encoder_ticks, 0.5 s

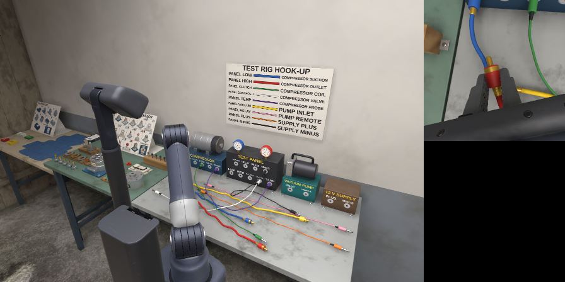R joints -44 39 75 -16 38 30, 526 392 910, 46 21 -86, 40 -91 0, 19. Torso joints 410. Base. Camera -466 -441 1643, 77 49 -41, 52 -85 -3
1552,2489,2904,1869,2480,2387,19,410,0,0,2048

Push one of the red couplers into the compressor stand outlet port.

1568,2675,2646,1768,2616,2628,0,410,0,0,2048
